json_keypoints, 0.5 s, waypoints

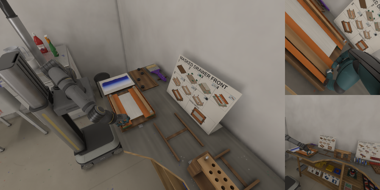R 286 -448 46, 2 0 -100, 100 1 2, 7, tips 14 25 90, 15 53 91, 6 37 59. Base. Camera 228 -887 703, 28 65 -71, 89 -45 -5
{"arm": {"points": [283.5, -448.4, 166.3, 272.0, -448.3, 46.1, 299.3, -448.0, 46.5], "thumb": [14.4, 25.2, 90.3], "index": [14.7, 53.2, 91.3], "middle": [5.6, 37.1, 58.5]}, "base": [0.0, 0.0, 0.000]}

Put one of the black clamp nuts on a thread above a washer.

{"arm": {"points": [284.0, -448.6, 185.0, 272.5, -448.5, 64.7, 299.7, -448.2, 65.2], "thumb": [14.5, 24.7, 90.4], "index": [14.5, 53.2, 91.2], "middle": [5.6, 36.1, 62.5]}, "base": [0.0, 0.2, 0.000]}
